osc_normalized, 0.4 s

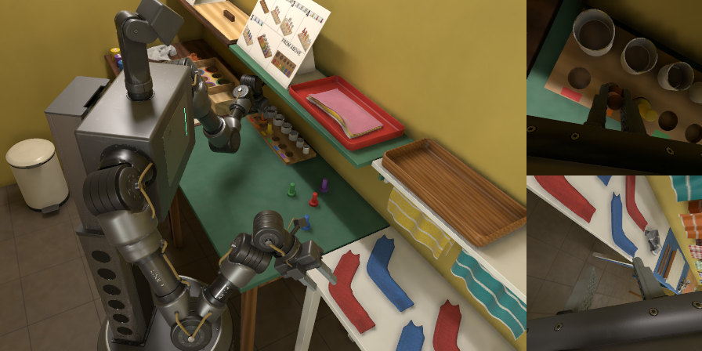R 549 -251 270, 69 -6 -72, 72 -6 69, 50. L 295 766 78, 28 32 -91, 75 -66 0, 17. Base. Camera 435 -893 1155, -6 75 -66, 99 12 5

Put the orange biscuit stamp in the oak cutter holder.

[0.000, 0.000, 0.000, 0.000, 0.000, 0.000, 0.08, 0.002, 0.005, -0.021, -0.003, 0.003, -0.006, 0.74, 0.000, 0.000, 0.000]
